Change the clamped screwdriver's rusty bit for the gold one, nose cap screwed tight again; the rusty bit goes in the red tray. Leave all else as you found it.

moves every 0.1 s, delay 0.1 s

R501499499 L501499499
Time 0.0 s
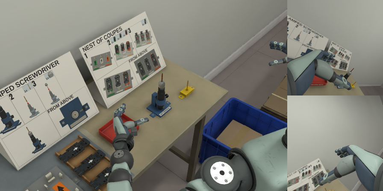C543 R621691509405514528524476594081t513490603i518589604m503590605r489590602e715712433 L493709451562508578578501438081t513510603i518411604m503411605r489410602e490701328

B503498503
B510492512
L500500500 B521484524
B531476536
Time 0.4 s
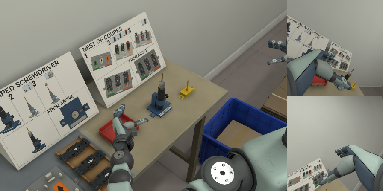C543 R617690513404514525521475595081t513490603i518589604m503590605r489590602e714712442 L492709451559508580580501440081t513510603i518411604m503411605r489410602e493701329

B540470545
B547466553
B551463558
B553462561
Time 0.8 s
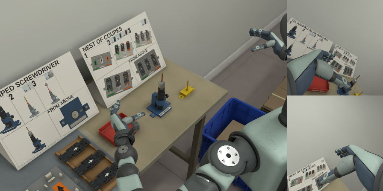C543 R606691534402514513509476597081t513490603i518589604m503590605r489590602e711712469 L489709457549508587587501451081t513510603i518411604m503411605r489410602e502701334

B553462561
B550464557
B545467551
B538472544
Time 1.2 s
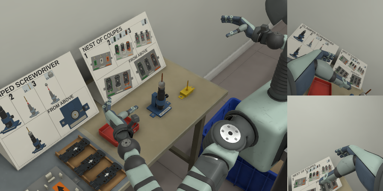C543 R584691559401514496493476597081t513490603i518589604m503590605r489590602e699712513 L482709463533508594594501467081t513510603i518411604m503411605r489410602e517701343

B529478534
B519486523
B508494510
hold
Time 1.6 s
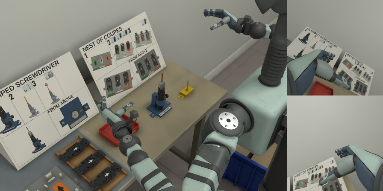C543 R570691570402514487484476596081t513490603i518589604m503590605r489590602e687712538 L478709465525509597597501475081t513510603i518411604m503411605r489410602e526701350

hold
hold
hold
hold
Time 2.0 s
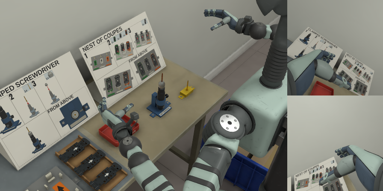C543 R571690568402514487484476596081t513490603i518589604m503590605r489590602e688712538 L478709463525508597597501475081t513510603i518411604m503411605r489410602e526701350

hold
hold
hold
hold
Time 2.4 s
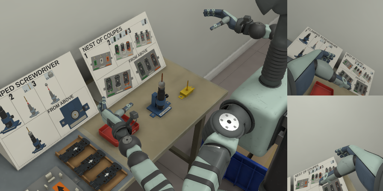C543 R571691569402515487484476596081t513490603i518589604m503590605r489590602e688712538 L478709464525508597597501475081t513510603i518411604m503411605r489410602e525701350

Rr500495501
Ri501500500m501500500r500472498
Ri502500500m502500500r501448478
Rr502454460
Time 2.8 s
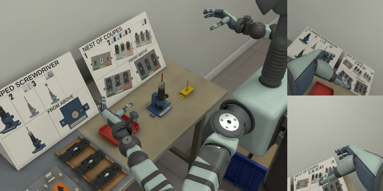C543 R571691569402515487484476596081t513490603i518589604m504590605r490570602e688712538 L478709464525508597597501475081t513510603i518411604m503411605r489410602e525701350

Rr500476459
Rr501494478
Rr501499493
Rr501500495
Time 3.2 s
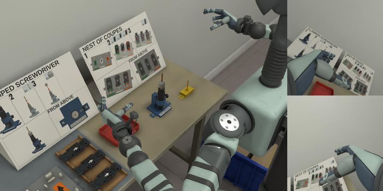C543 R571691569402515487484476596081t513489603i520589604m505590605r491533559e688712538 L478709464525508597597501475081t513510603i518411604m503411605r489410602e525701350

hold
Li499500500m500510501r500506501
Li497500500m500536490r500528499
Li496500500m501549469r501552479
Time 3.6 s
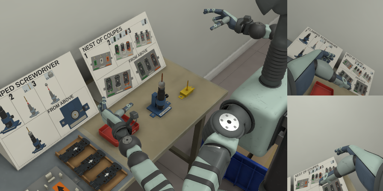C543 R571691569402515487484476596081t513489603i520589604m505590605r492534555e688712538 L478709464525508597597501475081t513510603i517411604m503417606r489414603e525701350

Li496500500m502536462r502547457
Lm501516472r500525460
Lr501505475
Lm500502494
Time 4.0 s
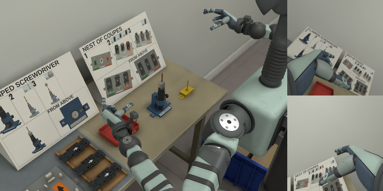C543 R571691569402515487484476596081t513489603i520589604m505590605r492534555e688712538 L478709464525508597597501475061t513510603i513411604m505462568r491467562e525701350

Lm500501496r501500496
R499501498500499499500t500503501i500494501m500497500 L501500501499501501500t500497501i500507502
R497503496500498498500t500506501i500491501m500493500 L501501504498502501500t500494501i500511497
R492507492501496495500t500509501i500489501m500491500 L502504509495505503500t500492500i500513493
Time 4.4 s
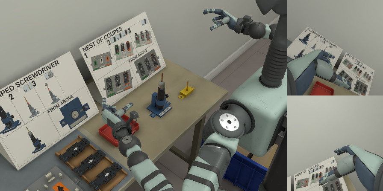C543 R570691569402515486483476596081t513491604i520585605m505588605r492534555e688712538 L478709465525509596597502474057t513509604i513415605m505464563r492467556e525701350

R484512486502493492500t500510500i500490500m500490500 L503506516492509505500t500490495i500510488
R477518480502490488500t500511500i500490500m500489500 L504509523488513507500t500489489i500509489
R471523475502488485500t500511500i500496500m500489500 L505512529485516509500t500489488i501509494
R467526472503487483500t500505500i500496500m500495500 L506514533484518510500t500490491i501509498
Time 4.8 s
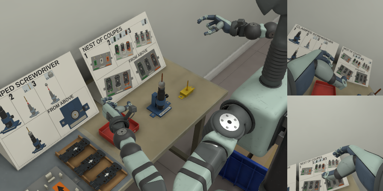C543 R563697562407529476469478593057t513504604i520572606m505575605r492534555e685705544 L480713472538524589592505460035t513495597i513431592m505464563r492467556e518699355

R465527471503486483500t500505500i500497500m500496500 L506514535483518511500t500491496i501510500
R465528470503485482500t500511499i500494499m500495499 L506514535482518511500t501490498i501511500
R465527469503485482500t500501500i501500500m500499500 L507514535482518511500t501490499i500505500
R465527469503485482500t500499500i500501500m500499500 L507513533484517510500t501491500i500504500
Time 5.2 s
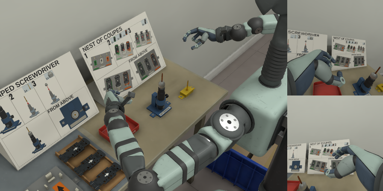C543 R546712549427554458444487581041t513514604i520567605m505568605r492534555e665678558 L483721488553555564575505434015t514481591i514444592m505464563r492467556e498691373

R466527469503485482500m500501500 L507511528486515509500t501494500
R468526470503487485500 L506509521489512507500t500502499i501504498m500499499
R473525473502491489500 L504506514493508504500t500495496i502512494m500500498r500499498
R478524476501494494500 L503503507496504503500t500501500i500501500m501500500r500499500
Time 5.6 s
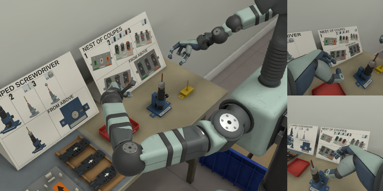C543 R534722538448568449429498570046t513510604i520569605m505569605r492534555e645665561 L485726497557569546562501422010t514478590i515447591m505464562r492467556e492686385

R482522479 Lt500498501i499497502m500500501
R487519483 L502499500
R492514489
R496508494 Li500499500
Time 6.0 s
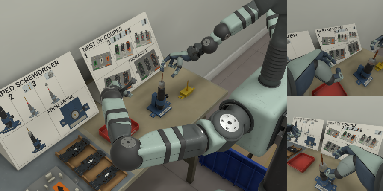C543 R527731530452570448426500568046t513510604i520569605m505569605r492534555e628664561 L486726498556571543560500420007t514475591i515447592m505464562r492466556e491684389

R499503498
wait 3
L501499500
hold
R502499500 L502498500
hold
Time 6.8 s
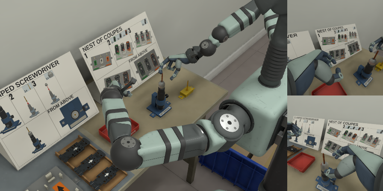C543 R526733529452570448426500568046t513510604i520569605m505569605r492534555e625665562 L486726498556571543560500420007t514475591i515446592m505464562r492466556e490684389

hold
hold
R500502498t500502500i500499500m500499500
R499505496t500505500i500495500m500496500
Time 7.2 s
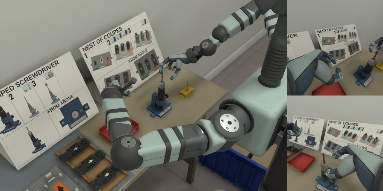C543 R526733529452570448427500568046t513510604i520569605m505569605r492534555e625665562 L486726498556571543560500420007t514475591i515446592m505464562r492466556e490684389

R496509493t500505500m500495500
R494511491t500505500i500495500m500495500
R494513491t500501500i500499500m500500501e483509500
R494512491t500510498i500495499m500496499r500500499e484510500
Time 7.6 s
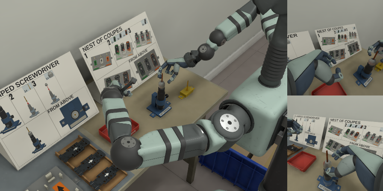C543 R524737527452571448426500568036t513516604i520564605m505564605r492534555e621667562 L486726498556571543560500420007t514475591i515446592m505464562r492466556e490684389

R496510493t499500500i500499500m500499500r500500501e488508500
R498507495t500506499i500496500m500496499r499500500e490506499
R499503497t500497501i500500501m500500501r500500501e495504500
hold
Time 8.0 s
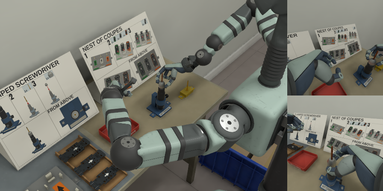C543 R522741524452571448427500568028t513520604i520560605m505561605r491534555e616670562 L486726498556571543560500420007t514475591i515446592m505464562r492466556e490684389

Ri500501500
Rt500501500i500497500m500498500
Rt500505500i500494500m500494500
Ri500494500
Rt500505500i500493500m500494500
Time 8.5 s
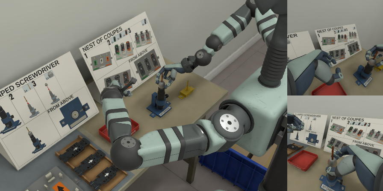C543 R522741524452570448427500568025t513520605i520558606m505559606r492534556e615670562 L486726498556571543560500420007t514475591i515446592m505464562r492466556e491684389

Rt500506499i500495499m500496499
Rt502520493i499489496m500490495r500500498
R502500499500500499500t504532486i498483493m499484492
Rt504535483i497481492m499482491r500500497
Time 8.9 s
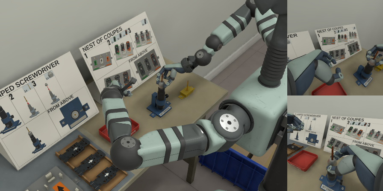C543 R522741524452571448427500568021t513523604i520555606m505557605r492534555e615670562 L486726498556571543560500420007t514475591i515446592m505464562r492466556e491684389

Rt504535483i497480492m499481492
R503499501500497501500r500500498
R502499501500494501500r500500498
R502499502500490500500i495482493r500500498
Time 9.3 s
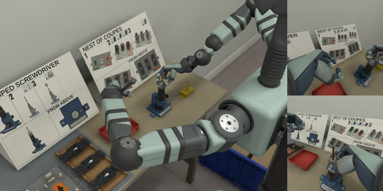C543 R521741524453571447425499566018t513524604i522553605m503557605r492534552e615670562 L486726498556571543560500420007t514475591i515446592m505464562r492466556e491684389

R502499502500487500500
R501499502500485500500t503534483r500500498
R501499502500483500500
R501499502499482500500
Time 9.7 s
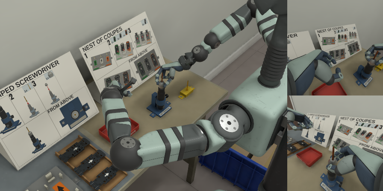C543 R521741524464571440414499551019t515523604i520554605m502556604r492534550e617671563 L486726498556571543560500420007t514475591i515446592m505464562r492466556e491684389

R501499501499481500500t500535483m502483494r500501498
R501499501500480499500
R501499501500479499500
R501499502500480500500
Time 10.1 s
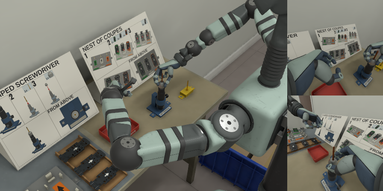C543 R521741523481571432403500526018t516524604i520553605m504556605r492535548e616672562 L486726498556571543560500420007t514475591i515446592m505464562r492466556e491684389

R501499502499480500500t499534482m501483492r499501499
R500499502500480500500
R500499502500481500500
R500499503500488500500
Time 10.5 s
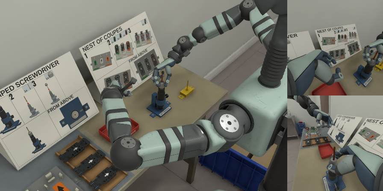C543 R522741523503571430400500495017t513525604i520553605m508557605r491536547e608674561 L486726498556571543560500420007t514475591i515446592m505464562r492466556e491684389

Rt501533484
hold
hold
R501498503t500518494i499491497m498490497
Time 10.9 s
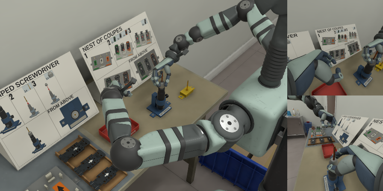C543 R522741523507571430400500491017t513525604i520553605m508557605r491536547e607674560 L486726497556571543560500420007t514475591i515446592m505464562r492466556e491684389

R500497503t501500500i500499500m500499500
Rt500499500i500501500m501500500
R501495502m501500500
R501494502t500501499i499500499m500501499
R501493501501501501500t500501499i499500499
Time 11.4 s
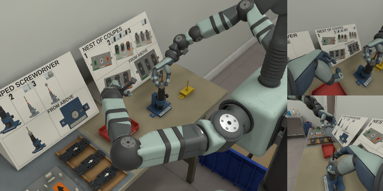C543 R521740524507571430400500491023t513522604i521555606m509559606r491536547e607674560 L486726498556571543560500420007t514475591i515446592m505464562r492466556e490684389

R502495500504506501500t500497499i499504499m500504499
R502497500507513500500t500492500i500509500m499508500r500499504
R503496499510518500500t500489500i500511500m498510500e512484499
R504495498512521499500t500492501i500508501m498506501r500499504
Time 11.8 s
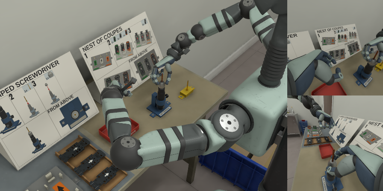C543 R521739524500574433400500500030t513518604i520559605m508563605r491535548e609670560 L486726498556571543560500420007t514475591i515446592m505464562r492466556e491684389

R504494497514524498500m498502500r501499505
R503495497514526496500t500499500m499499500
R502496497515527494500r500500503
R501498497515528493500t500503500i500498500m500498500r500500502
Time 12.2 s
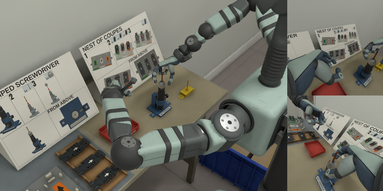C543 R522737524482587454407501538045t513510604i520567606m506568605r492534554e610656554 L486726498556571543560500420007t514475591i515446592m505464562r492466556e490684389

R500499496515529492500t500505500i500495500m500495500
R500499496514529490500t500502500i500499500m500499500
R500500497512528489500t500507499i500497499m500497499r500500499
R500502498510527489500t500502500i500498500m500498500r499500500
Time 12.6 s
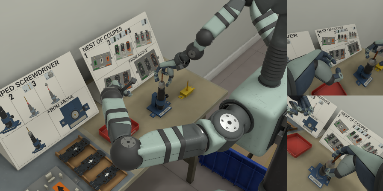C543 R522737524481596478427500568038t513514604i520564606m506565605r492534556e597645538 L486726498556571543560500420007t514475591i515446592m505464562r492466556e490684389

R501504499509526489500t500503500i500497500r500500499
R501505500507524489500t500509499i500494499m500495499r500500498
R501504499505518491500t500501500i500499500m500499500r501500500
R501504499503513493500i500499500m500499500r500500501
